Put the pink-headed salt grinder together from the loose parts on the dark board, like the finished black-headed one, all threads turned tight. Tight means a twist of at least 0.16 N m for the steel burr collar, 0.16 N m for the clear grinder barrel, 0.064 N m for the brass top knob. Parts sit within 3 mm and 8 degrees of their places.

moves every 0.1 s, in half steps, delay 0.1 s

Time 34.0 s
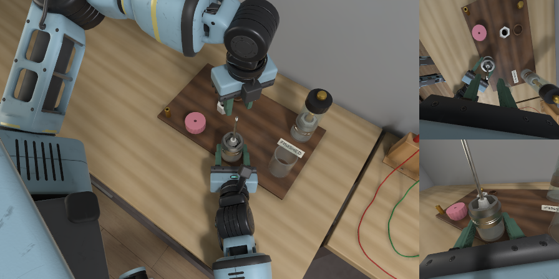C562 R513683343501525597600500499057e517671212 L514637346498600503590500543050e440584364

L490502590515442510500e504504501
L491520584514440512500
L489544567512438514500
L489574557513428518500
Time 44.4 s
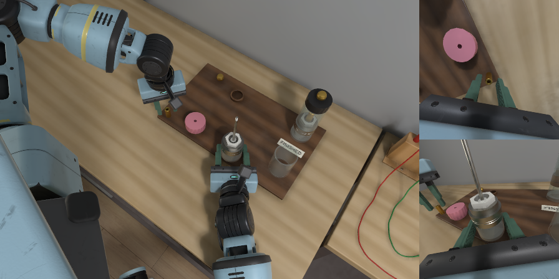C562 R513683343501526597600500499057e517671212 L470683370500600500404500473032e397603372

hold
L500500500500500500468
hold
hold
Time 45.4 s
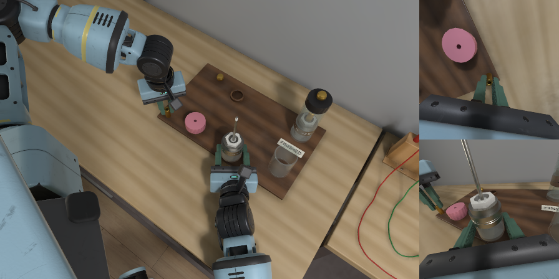C562 R513683343501526597600500499057e517671212 L470681370500600501404500473014e397602372

L539430474e526490504
L552428466e549454498
L561430461e565426488
L570430454498498500500
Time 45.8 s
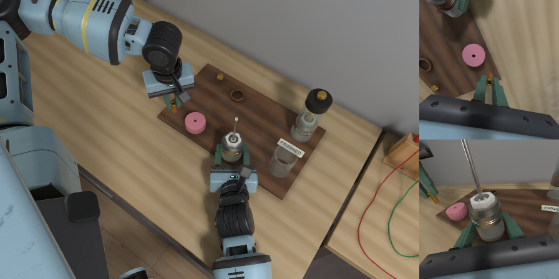C562 R513683343501526597600500499057e517671212 L477669365500600501404500473014e402597372

L574424453
L574422453
L574422453500498500500
L574422453
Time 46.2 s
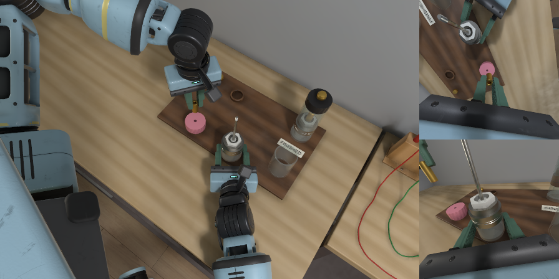C562 R513683343501525597600500499057e517671212 L493653355500600500404500472014e418580366

L574422453e567456462
L566430456e559480475
L559440461500498498500e553498486
L541466474e539508496
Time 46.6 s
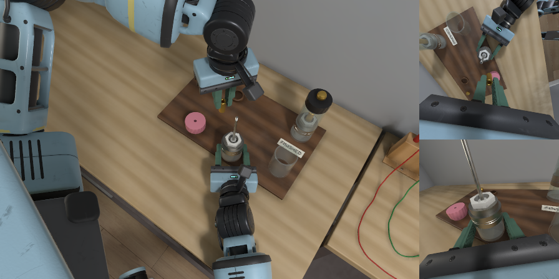C562 R513683343501525597600500499057e517671212 L510635343500600500404500471014e436571357

L525490486e524510502
L511502496e512510504
hold
hold
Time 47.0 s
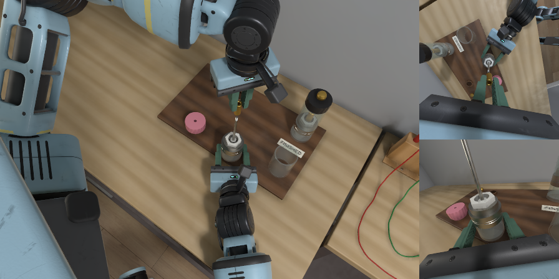C562 R513683343501525597600500499057e517671212 L514632340500600500405500470014e439573357

L500500500
hold
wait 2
L498502500
L500506500
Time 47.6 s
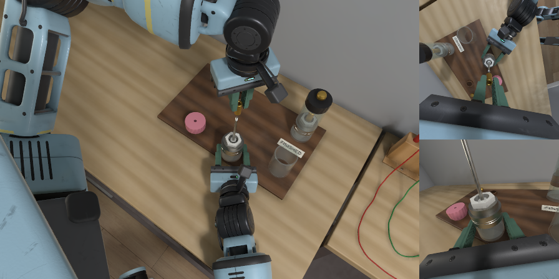C562 R513683343501525597600500499057e517671212 L514632340500600500405500470014e439573357

L500508500
L500510500
L500512500
L500512498
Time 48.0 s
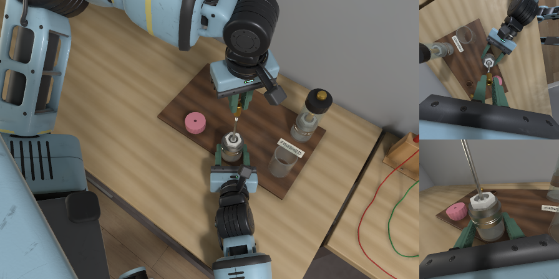C562 R513683343501525597600500499057e517671212 L514634340500600501405500470014e439574358

L500512498
L500510500
L500510500
L500510500
